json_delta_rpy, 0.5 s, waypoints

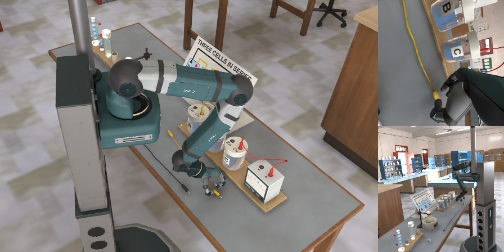R 375 -47 11, 23 -45 -87, 89 46 0, 12, tips 17 28 106, 17 66 107, 6 43 74. Base. Camera -8 -966 1293, 19 70 -69, 97 -22 5

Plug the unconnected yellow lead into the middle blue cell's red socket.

{"arm": {"position": {"x": 0.7, "y": -0.9, "z": -12.5}, "rotation": {"roll": 0.0, "pitch": 0.1, "yaw": 0.0}, "grip": 0.02, "thumb": {"thumb_x": 0.0, "thumb_y": 6.0, "thumb_z": 0.1}, "index": {"index_x": 0.3, "index_y": -8.8, "index_z": 0.2}, "middle": {"middle_x": 0.0, "middle_y": 0.1, "middle_z": 0.2}}}
